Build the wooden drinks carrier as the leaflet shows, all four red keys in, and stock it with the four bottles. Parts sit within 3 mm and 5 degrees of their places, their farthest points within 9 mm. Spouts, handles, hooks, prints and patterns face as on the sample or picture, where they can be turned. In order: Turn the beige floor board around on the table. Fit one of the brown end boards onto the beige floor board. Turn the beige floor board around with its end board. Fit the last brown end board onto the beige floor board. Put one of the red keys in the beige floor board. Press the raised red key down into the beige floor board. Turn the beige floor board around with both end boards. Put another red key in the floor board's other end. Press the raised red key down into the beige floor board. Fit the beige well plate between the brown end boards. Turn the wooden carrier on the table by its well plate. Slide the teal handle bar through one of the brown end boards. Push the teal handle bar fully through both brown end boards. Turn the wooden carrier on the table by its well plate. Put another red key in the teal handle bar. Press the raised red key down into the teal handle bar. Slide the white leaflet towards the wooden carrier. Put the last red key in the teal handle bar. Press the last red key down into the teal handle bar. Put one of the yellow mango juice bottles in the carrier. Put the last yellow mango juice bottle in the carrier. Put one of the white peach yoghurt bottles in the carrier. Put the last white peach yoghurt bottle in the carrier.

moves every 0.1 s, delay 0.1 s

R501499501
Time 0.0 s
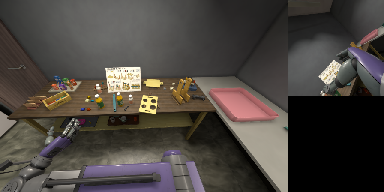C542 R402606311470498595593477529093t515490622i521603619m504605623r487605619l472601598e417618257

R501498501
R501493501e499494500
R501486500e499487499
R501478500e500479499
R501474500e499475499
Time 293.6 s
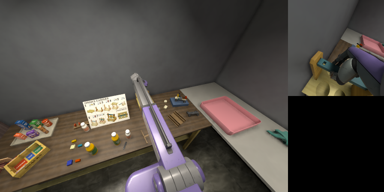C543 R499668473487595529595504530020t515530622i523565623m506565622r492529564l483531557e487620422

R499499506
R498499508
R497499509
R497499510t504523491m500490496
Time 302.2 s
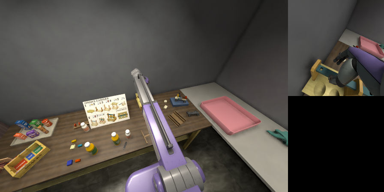C543 R500655468485595529595505530042t515519622i523576623m507576622r492531578l482532570e489609417

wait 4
Rt500499500i500501500
Rt500493501i499508500m499491497
Rt500483501i496518498m498479489
Rt500476500i493523496m499466474
Rt500478499i494519496m501473472
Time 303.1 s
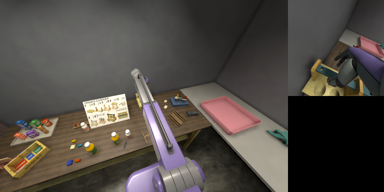C543 R500655468485595529595505530052t515508624i521589622m505561616r492531578l482532570e489609417

Ri496511497m501484481
Rm501494491
Rm500496493
hold
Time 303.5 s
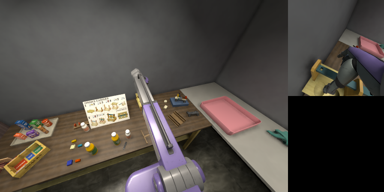C543 R500655468485595529595505530066t514490622i516604618m506538592r492531578l482532570e489609417

R502497497501498500500t501501499i500499500
R503494493501493498500t501501500
R504490489502488496500
R505488485502484495500
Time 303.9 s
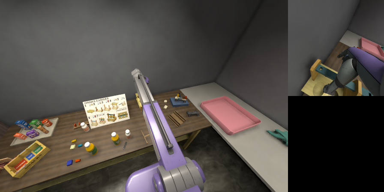C542 R501650469485595529593503537064t515491622i516603619m506536587r492531578l482532570e491605418

R506488483502482494500
R507489482502480493500
R507490482503480493500
R507492482503480494500
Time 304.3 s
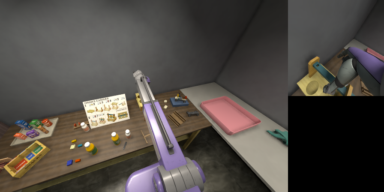C543 R503649461486595528581495558064t515490622i516603618m506536587r492531578l482532570e495607405

R507493482503480494500
R506495482502480493500
R506497482502480493500
R506499482503480494500
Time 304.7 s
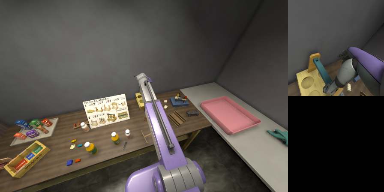C542 R505647454488595527562486578064t515490622i516603618m506536587r492531578l482532570e502607393

R507500482503480494500
R507501482503480494500
R506503482502480493500
R506504482502480493500
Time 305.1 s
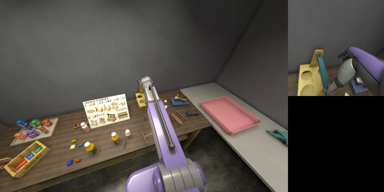C542 R507648447488595528537478590064t515490622i516603618m506536587r492531578l482532570e510609383

R506506482502480494500
R507507483502480494500
R506508483502480494500
R506509482503480493500
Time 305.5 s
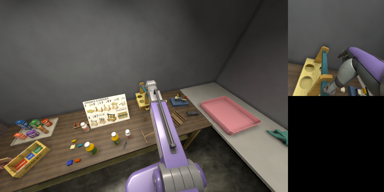C542 R509650440490596527509474596064t515490622i516603618m506536587r492531578l482532570e518612376

R506510482503480494500
R507511483502480494500
R506510485501482494500
R505508488501486495500
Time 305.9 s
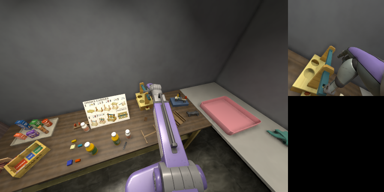C542 R511655434491596528481471594064t515490622i516603618m506536587r492531578l482532570e525616370

R502505492501492497500
R502502496501496499500
R501500499500499500500
hold
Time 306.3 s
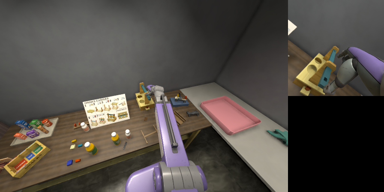C542 R512657431491595528470470591064t515490622i516603618m506536587r492531578l482532570e529618368

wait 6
R500500499
hold
hold
hold
R500507501
R499513502
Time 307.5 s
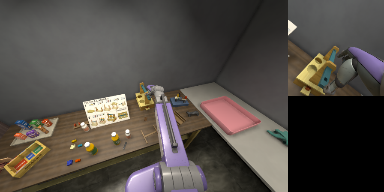C542 R512657431491596528470471591064t515490622i516603618m506536587r492531578l482532570e529618368

R499517502
R500515500
R501513500
R501512499
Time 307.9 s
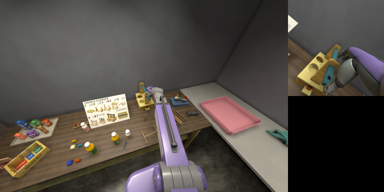C542 R511662432491596528470471591064t515490622i516603618m506536587r492531578l482532570e529622369

R501507500
hold
hold
Rt500501500i500499501
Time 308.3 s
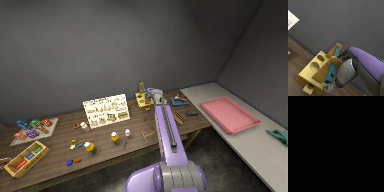C542 R512666432491596528470471591064t515490622i516603618m506536587r492531578l482532570e529625369

Rt500505500i500497502
Rt500505501m500500499r500500499l501500500
Rt499500500i500501500m501500500r499500500
Rt500501499i500499500
Rt500503500i500496501r500500499
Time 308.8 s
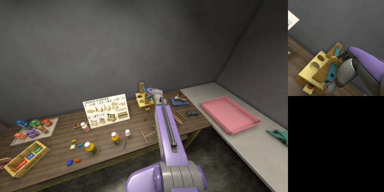C542 R512666432491596528470471591060t515494623i516601619m506536587r491531578l482532570e529625369

Rt500508501i500491502m500499496r501499496l501500498
Rt500510502i500490503m500498496l502499496
Rm500498496r500499496
Rm500498496r500499496l502499496
Rt500507500i500494501m500498496r500499496l501499496
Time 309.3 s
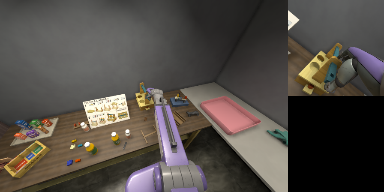C542 R512666432491596528470471591054t515497623i516597621m507535583r492531575l483531567e529625369

Rt500509500i500493501m500499496r500499496l501499496
Rt500498499i500498500m499503506r499501505l499502507
Rt500502500i500493501m500503506r499501504l499502506
Rt500508501i500488502m500501500r500500499l500501502
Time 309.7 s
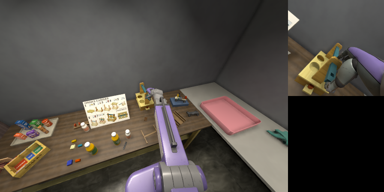C542 R512666432491596528470471591052t515497622i516596621m507534580r492530573l483530564e529625369

Rt500510501i500490502m500498496l501499496
Rm500498496l502500496
Rt500510501m500499496r500499496l501500496
Rt500505501i500495501m500499496r500499496l501500496
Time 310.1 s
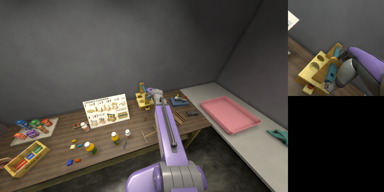C542 R512665432491596528470470591051t515498622i515593621m506534580r492530572l483531563e529625369

Rt500508501i500492501m500499496r500499496
R500501500m500499496r500499496l500500497
Rt500510501i501490502m501499496r500499496l500500497
Rm501499496r500500496
Rm500500496r500500497
Rm500500497r500500497
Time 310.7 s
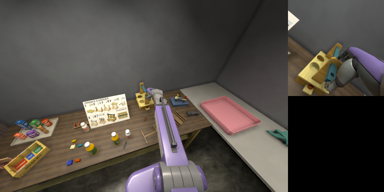C542 R511665432491595528471470591048t515499623i515593622m507532573r492528566l483531558e529625369

Ri500492501r500500497
Rt500505500i500496501m500500499
Rt500507500i500493501r500501498
Rt500508500
Ri501492501
Rt500504501i501495501
R501501501t500506500i501493501
Rt500507500i501492501
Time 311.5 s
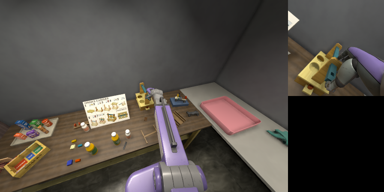C542 R511665432491595529471470591047t515500623i515592622m507532570r492529564l483531557e529625369

Rt500509500i500490501
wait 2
Rt500504499i500501500m499503512r499501510l499501511
Rt500505499
hold
